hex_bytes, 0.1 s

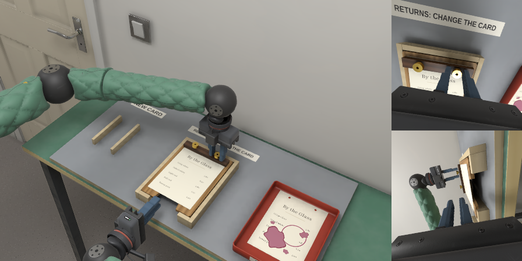R -105 933 683, 54 4 84, -2 100 -3, 13. L 69 948 879, 0 100 0, 81 0 -59, 26. Base. Camera 1026, 0 69 72, 100 0 0

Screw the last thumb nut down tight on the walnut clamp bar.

800800800800800800E0D8008008008017FD54CC24800800800
